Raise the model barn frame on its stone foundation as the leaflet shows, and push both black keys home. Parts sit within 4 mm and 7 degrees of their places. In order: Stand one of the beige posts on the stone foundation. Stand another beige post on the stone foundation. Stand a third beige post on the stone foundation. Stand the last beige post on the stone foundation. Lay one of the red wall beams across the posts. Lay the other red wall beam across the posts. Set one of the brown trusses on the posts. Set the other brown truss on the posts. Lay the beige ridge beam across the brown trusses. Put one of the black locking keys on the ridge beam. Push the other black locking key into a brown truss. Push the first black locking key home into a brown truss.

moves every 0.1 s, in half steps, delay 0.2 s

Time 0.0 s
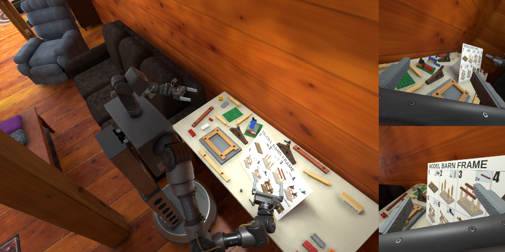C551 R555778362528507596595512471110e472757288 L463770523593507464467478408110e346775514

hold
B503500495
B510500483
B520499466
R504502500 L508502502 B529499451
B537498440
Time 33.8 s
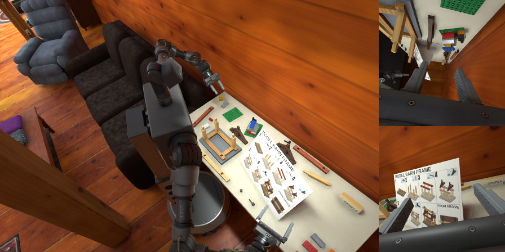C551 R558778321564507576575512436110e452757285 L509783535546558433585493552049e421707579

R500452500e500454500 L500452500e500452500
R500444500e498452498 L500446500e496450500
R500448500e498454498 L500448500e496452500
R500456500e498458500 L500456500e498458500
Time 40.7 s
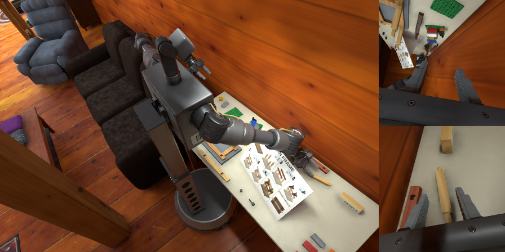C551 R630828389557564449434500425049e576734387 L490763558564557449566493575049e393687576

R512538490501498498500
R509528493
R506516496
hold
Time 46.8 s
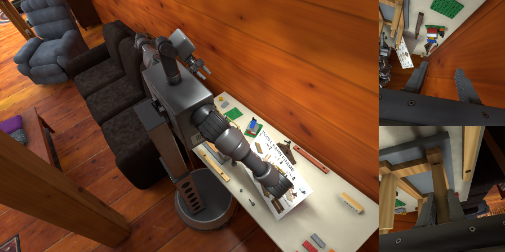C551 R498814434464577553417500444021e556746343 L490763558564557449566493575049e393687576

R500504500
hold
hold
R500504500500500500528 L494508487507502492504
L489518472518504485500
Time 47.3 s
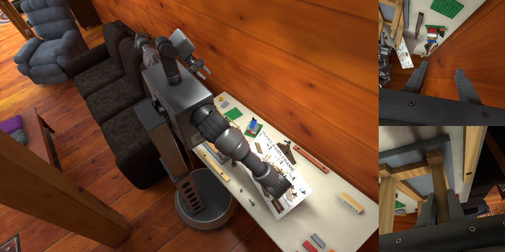C551 R498815434464577553417500444021e556747343 L490763558564557449566493575049e393687576

L480532456532506476500
R500500500 L475538448546506468500
R508484490 L471540447556506465500
R517466477 L472538449562504465500
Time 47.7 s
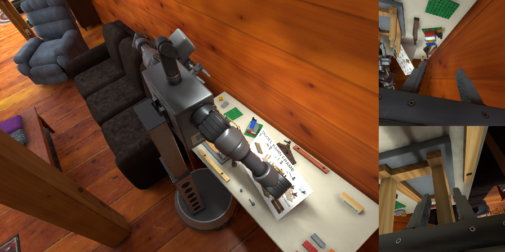C551 R498816434464577553417500444049e556747343 L486769550571556458566468568053e389686574

R532442465506498496500 L472534454568502472500
R547426460514496492500 L473530458570500477500
R569416468520494486500 L472526462572500484500
R587414479527492480500 L471524464574498491500
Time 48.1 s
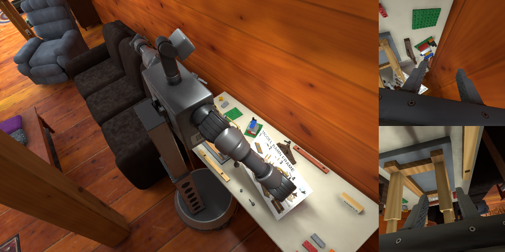C551 R504805428465575556418505443049e559738334 L481776541582555482557429542053e388690573

R600414490531490475500 L469522467575498500500
R603418491531492473500 L467520469574498506500
R607424493532492471500e503414446 L464518470572500512500
R610432490530494471500 L462520469572502518500e488640423
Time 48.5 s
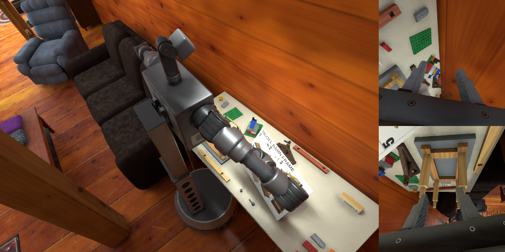C551 R523788425473568568424528441049e562721321 L474780534583555511556417502053e391708570

R604446490525494473500 L465524472566502522500e466628402
R593458490518496479500 L469528474559504524500e443606383
R577468492513498483500 L474536478558506528500e433588369
R562476495509500488500 L475548482561508536500e435578359
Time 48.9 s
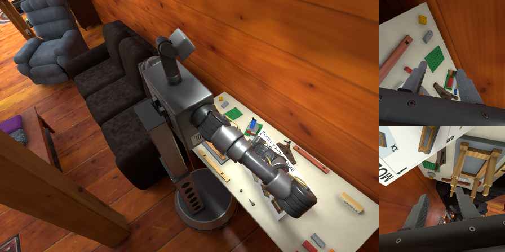C551 R544777423482560578434552445049e562707312 L467786527574557534567434465053e385733552

R537486497507500494500 L476558485560512539500e451564360
R518494498 L477568483558516545500e464554367
L483582483550516542500e477542378
L487594484538514535500e486532393
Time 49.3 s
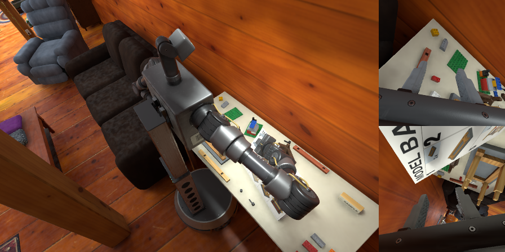C551 R553773422485557581437558447049e561703310 L462797524562558553575474439053e374746525

L490600488524510522500e493524410
L493602489511506510500e503522435
L500586496
L505560504
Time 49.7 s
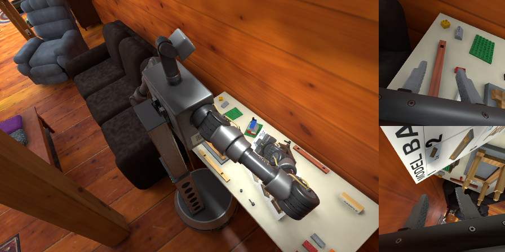C551 R553773422485557581437558448049e561703310 L459817521556557560573500431053e373752506

L506536507
hold
R500500500
R500500500
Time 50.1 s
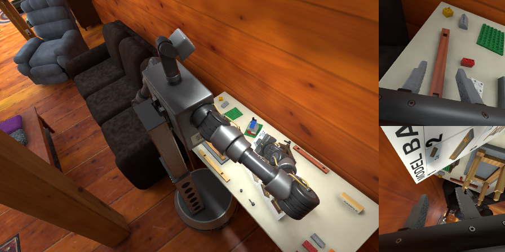C551 R553773422485557581437558448049e561703310 L460826522557557560573500431053e376755505

hold
L504504501
L510522508
L515540516499500502500
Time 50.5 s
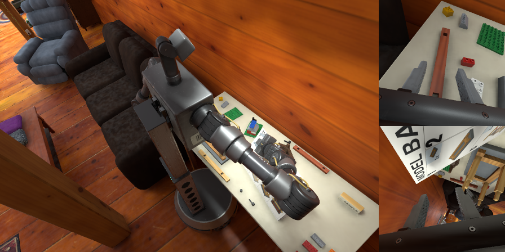C551 R553773422485557581437558448049e561703310 L460826521557557560573500431053e376755505

L518548520
L517546517
L512536513
L507524509
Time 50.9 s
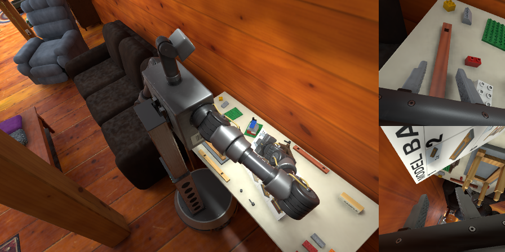C551 R553773422485557581437558448049e561703310 L464835525556557560573500431053e381758505

L504512506
L502504501
hold
L498500499500500500460
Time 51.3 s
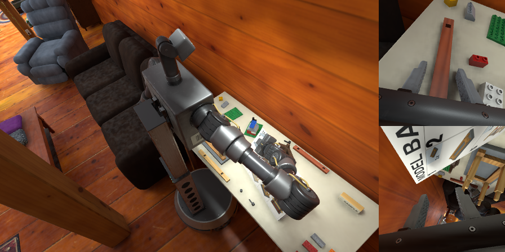C551 R553773422485557581437558448049e561703310 L465838526556558559573500431053e383760505

L500500500500500500460
L500500500500500500460
L500500500500500500460
L500500500500500500472
hold
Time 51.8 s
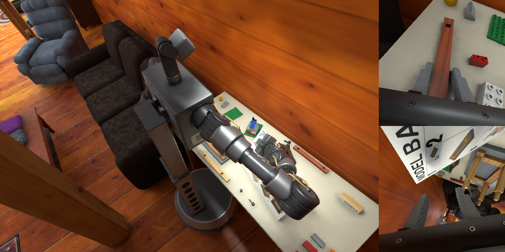C551 R553773422485557581437558448049e561703310 L465838526556558559573500431026e383760505

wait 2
L500480500
L501458498
L503430486498512495500
L505410468495526490500
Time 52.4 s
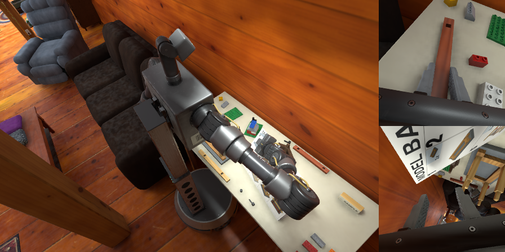C551 R553773422485557581437558448049e561703310 L465836526556558559573500431026e382758506

L511400442493542485500
L515400420492556480500
L517406414494568476500
L514408416496574475500
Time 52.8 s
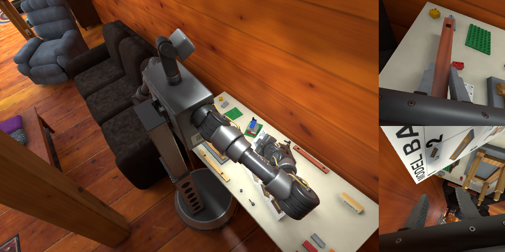C551 R553773422485557581437558448049e561703310 L466818518571556544557493418026e372747518

L510414427498576478500
L509420435499578480500
L516438429501578485500
L522454417504578489500
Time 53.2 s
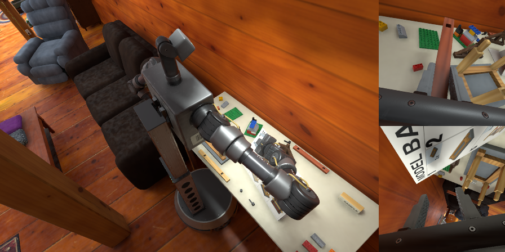C551 R553773422485557581437558448049e561703310 L469798500590542495501486401026e372732541

L529462404508576495500
L529466398513576500500
L532466390519574507500
L532470390524568509500e602554523
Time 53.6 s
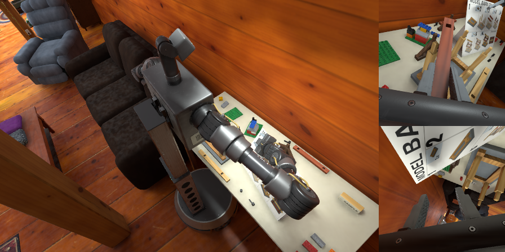C551 R553773422485557581437558448049e561703310 L474790484581540456456490411026e383729554

L534480395526558510500
L532494407524544511500
L521518444514526507500
L508534477508512503500
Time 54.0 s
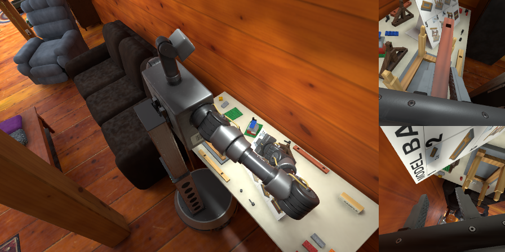C551 R553773422485557581437558448049e561703310 L480785463553553434422499437026e404742555

L499530497
L497514501
hold
hold
